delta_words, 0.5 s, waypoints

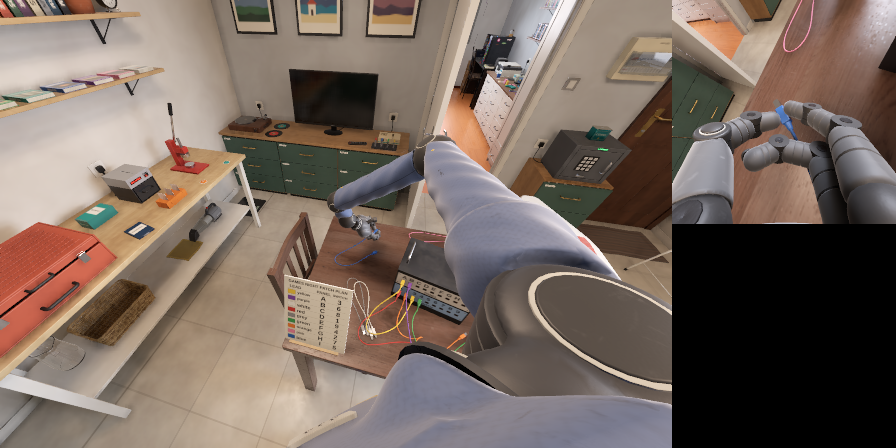R 200 875 860, 58 70 41, 13 42 -90, 0, tips 0 -16 168, 15 9 175, -15 -25 119. Base. Camera 1734, 0 69 72, 100 0 0

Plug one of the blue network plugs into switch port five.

R left 8 up 108 near 15 tipaway 6 ccw 17 tipleft 7t500509495i500489495m500500500 B500500500
